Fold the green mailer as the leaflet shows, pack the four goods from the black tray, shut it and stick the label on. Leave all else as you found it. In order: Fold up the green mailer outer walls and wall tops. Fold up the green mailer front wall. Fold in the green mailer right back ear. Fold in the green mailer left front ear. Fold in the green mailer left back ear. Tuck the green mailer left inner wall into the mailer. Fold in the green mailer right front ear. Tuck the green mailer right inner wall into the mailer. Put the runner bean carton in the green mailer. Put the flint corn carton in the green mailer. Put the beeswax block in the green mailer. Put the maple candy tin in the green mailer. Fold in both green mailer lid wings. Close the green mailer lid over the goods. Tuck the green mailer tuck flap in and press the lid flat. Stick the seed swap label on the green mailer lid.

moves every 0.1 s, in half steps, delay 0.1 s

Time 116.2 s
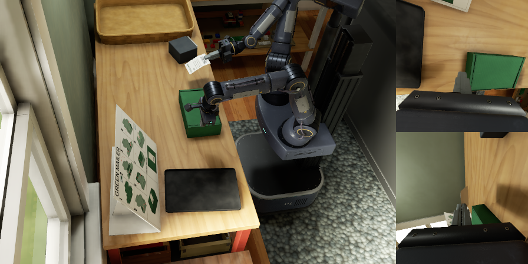C549 R530813633409522466520598508000e632759702 L527816532489598519480479596000e610753540

R505504384500510502500
R508508379500510502500 L501502506
R512512380499510504500 L491506539
R515514386499512504500 L484510574
R517520385499512504500 L478512593e485502542
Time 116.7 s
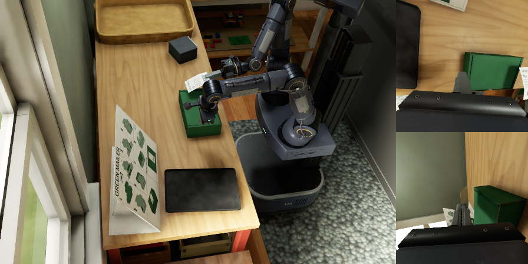C549 R532814601405519475518598505000e616745663 L526816538489598519480479596000e609753541

R519526396499510504500 L478512593
R514536437 L478512593
R508542481 L478512591
R504542501 L478516591500502500500
R505540503 L481522586
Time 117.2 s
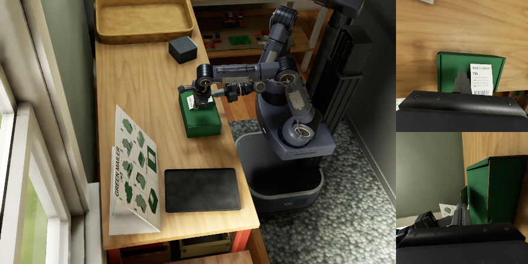C549 R535823583403517481517599503000e614747632 L520819563489598519480479596000e605755552

R505536503 L483538576
R508530502 L486548563
R506520501 L494536538
L499514514
hold
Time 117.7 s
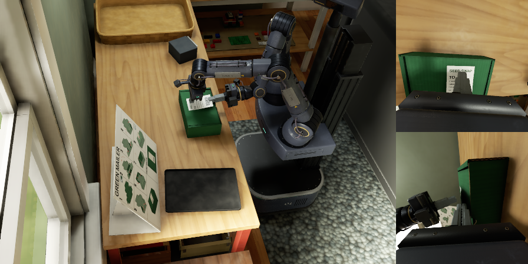C549 R536830583403517480517599503000e611750624 L516828578490598519481480596000e599758560

hold
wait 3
R502502502
hold
hold
hold
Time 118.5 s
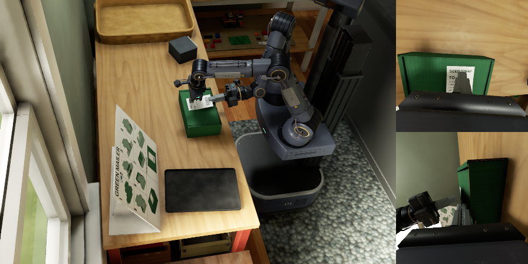C549 R536830584403517480517599503000e611750624 L516828578489598519481479596000e599758560

R498502502 L502514500
R496502501 L502526502
R496498499 L500528502
R500494500500500500510 L502520500
R502496500500500500508
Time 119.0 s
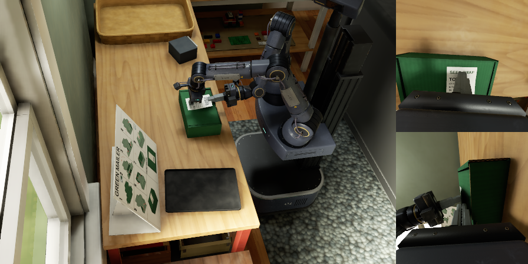C549 R535829584403517481517599503000e611750624 L516832579489598519481479596000e598759560

L502506500
L502506500
R506500501
R523496507 L502508500
R542490515500500500513 L502510500
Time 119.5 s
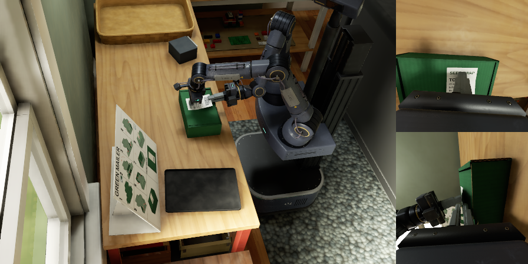C549 R536829584403517481517598503006e611750625 L516833579489598519481479596000e598759560

R541478527
R526466542
R510452559 L506502501
R498442573500500500540 L514492503
R487438577500500500540 L541492509
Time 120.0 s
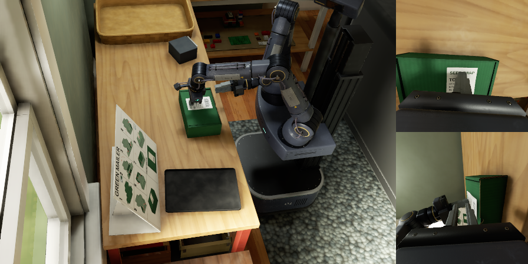C549 R543820595404518480517598503024e616745642 L516832579489598519481479596000e598759560

R481434578500500500540 L561498513e551468501
R476434573500500500534 L545510508
R473436568 L518520502
R483462539 L502516498
R495488513
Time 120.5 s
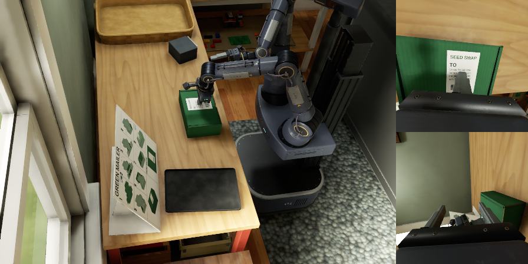C549 R537802614404518480518598503080e621749682 L525833581489598519481479596000e606754560

L504502499
L512492501
R502500498500500502500 L540492507
R502500498 L561498511
L545510508
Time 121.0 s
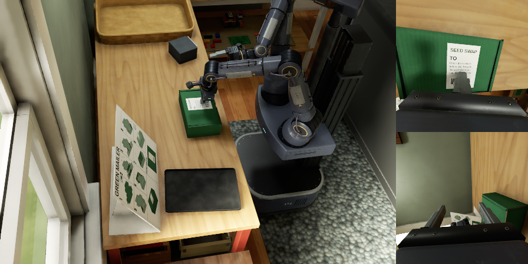C549 R537802615404517480517598503080e622750686 L531832582489598519481479596000e609752559

L516520503
L502516500
L502506498500500500540
L506472491500500500540
L511434478500500500540
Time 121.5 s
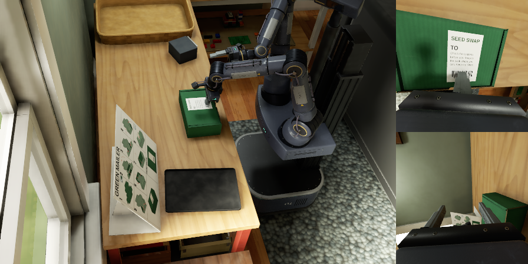C549 R536802615404517480517598503080e622750685 L535833582489598519481479596000e614750558

L522420456500500500540
L533430432500500500540
L538442418500500500540
L542446411500500500540
L543448407500500500537
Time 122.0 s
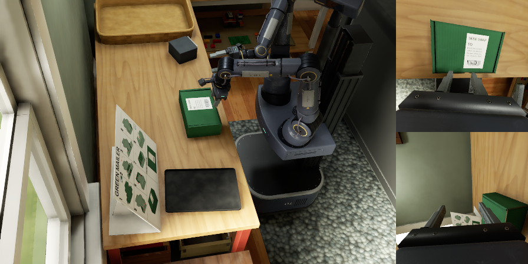C549 R536802615404517480517599503080e622750685 L542814566489598519481479596050e624747549

L539456416
L526474448
hold
L502502500
hold
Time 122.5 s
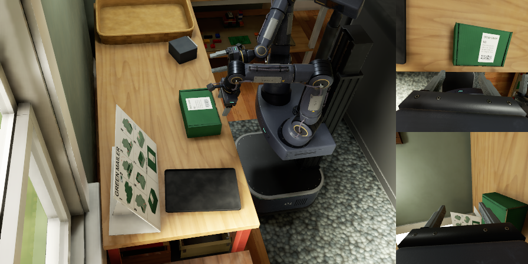C549 R537802615404517480517599503080e622750685 L548806552489598519481479596080e633746540

hold
hold
L502500502
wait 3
B500504500
B500514500
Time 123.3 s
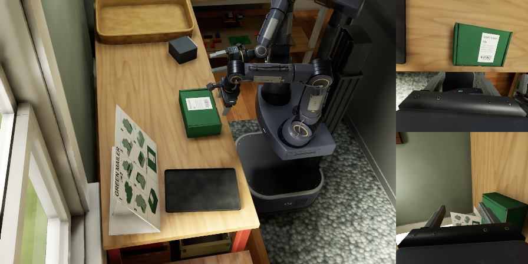C549 R537802615404517480517599503080e622750685 L548806552489598519481479596080e633746540

B500528500
B501542501
B501552501
L500502498 B500558501
B500559501
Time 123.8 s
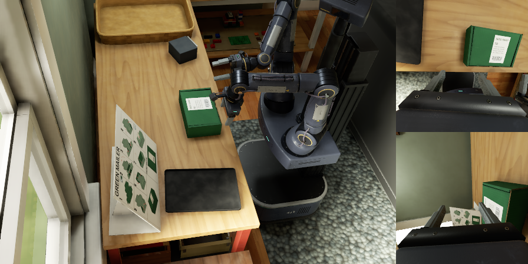C549 R539802598404517480517598503080e624750668 L551806535489598519481479596080e636746523

B500555501
B501547501
B501535500
B500521500
hold
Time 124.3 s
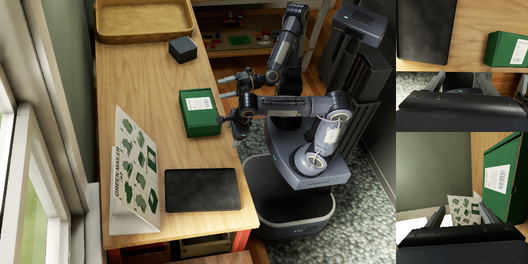C549 R545802570404517480517599504080e629750642 L556806508489598519480479596080e641746497

hold
hold
hold
hold
hold
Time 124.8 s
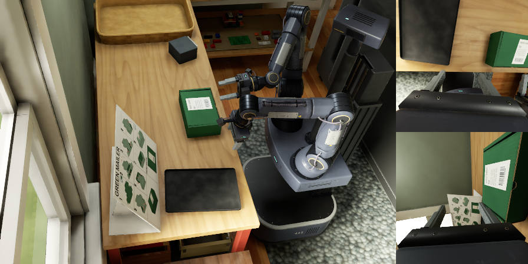C549 R545802569404517480517598503080e630750640 L557806507489598519480479596080e642746495

hold
L474516461495500511460
L447528423491500521460
L435534404491498525460
L437534406490498526500
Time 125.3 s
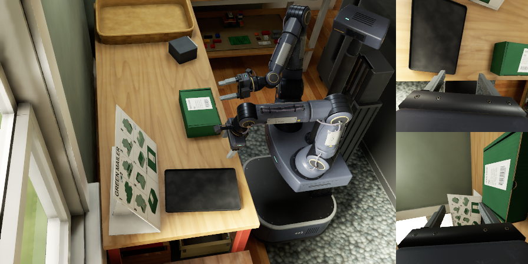C549 R545802569404517479517598503080e630750640 L549810496480597515482481597080e640746494

L436534408488500526460
L435532406488500526460
L435530406490498526460
L435532404490498528460
L435532406488500528500
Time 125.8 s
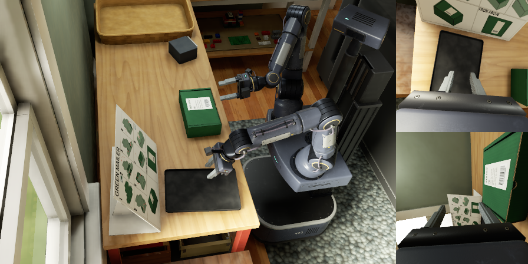C549 R545802569404517479517599503080e630750640 L531818471458590507485486598031e630749491

L436530408488500526500
L436530408490498526500
L435530406490498528500
L437530406488500528500
L436528408488500526500
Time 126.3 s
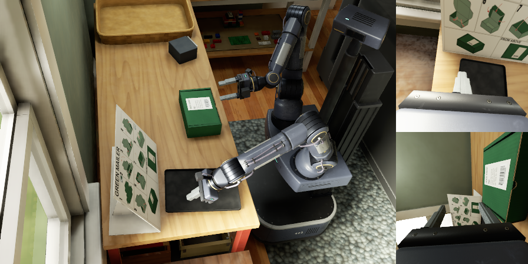C549 R545802569404517479517598503080e630750640 L514827446437578498487492599000e618757483

L436528408490498526500
L436530410490498526500
L438530419491498525500
L437532431491500521500
L440532454495500515500
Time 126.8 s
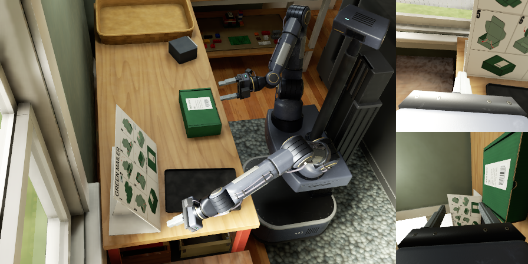C549 R545802569404517479517598503080e630750640 L496835424422562491488498599000e607773468

L442536473496500509500
L445536490
L451534501
L466522515500498502500
L482510525
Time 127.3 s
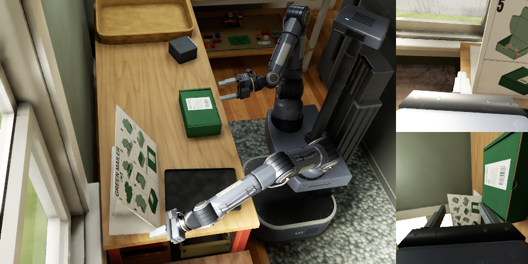C549 R545802569404517479517598504080e630750640 L482844419419558490488500599000e596791463

L491502531e491490521
L497502532e496484520
L499500534e499482516
L499500534e499484514
L499502533e499486516
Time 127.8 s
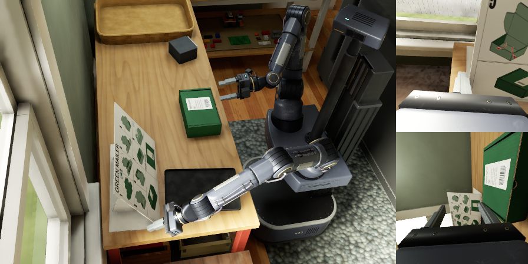C549 R545802569404517479517599503080e630750640 L480844427419557489487500599000e594789467

L499502533e499486516
L499500531e499486514
L502498529e501486515
L512494513e509484506
L526486495e519478496
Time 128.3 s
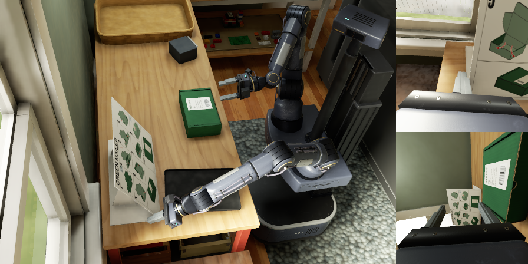C549 R545802569404517480517598504080e630750640 L479844434419557489487500599000e594785471

L542474487e533466491
L556466490500500500540e545454491
L565454494500500500540e556444496
L570444499500502500540e563440503
L571434503500502500540
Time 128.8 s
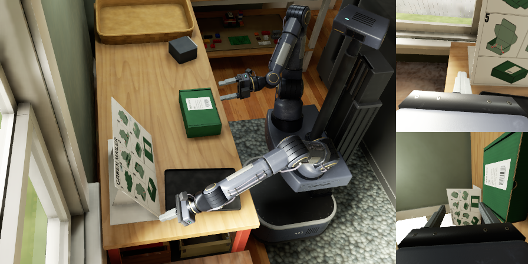C549 R545802569404517479517599503080e630750640 L492835432419557489487500599000e605774469

L571426505500500500540
L566422506500500500540
L566422506500500498540
L566420508502500500534
L562426507
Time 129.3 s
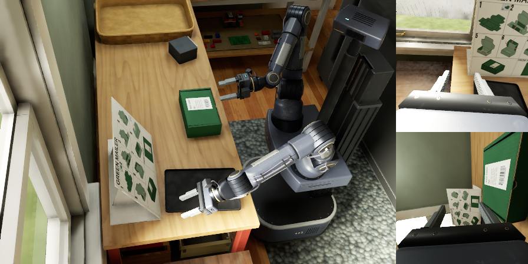C549 R545802569404517480517599503080e630750640 L511814433419557490488500599068e623759474

L540454503
L514484503
L502500500500500498500
hold
hold
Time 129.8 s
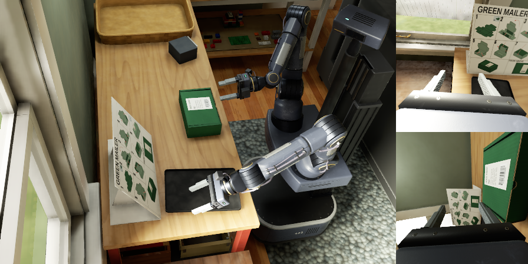C549 R545802569404517480517598503080e630750640 L517805434419557490488500599080e632754477

hold
hold
hold
hold
hold
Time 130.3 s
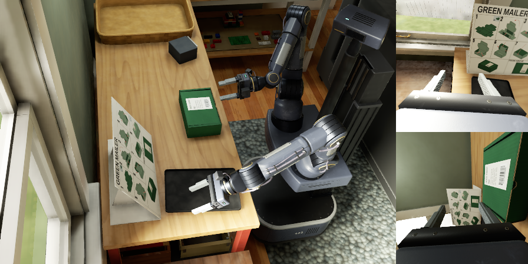C549 R545802569404517479517599503080e630750640 L517805434419557490488500599080e632754477

hold
hold
hold
hold
hold
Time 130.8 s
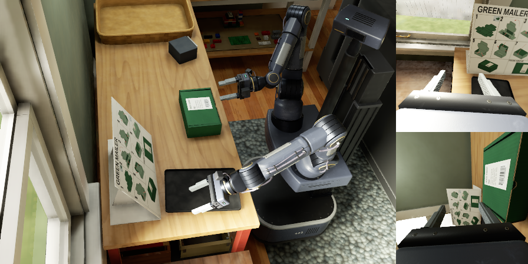C549 R545802569404517479517599503080e630750640 L517805434419557490488500599080e632754477

done
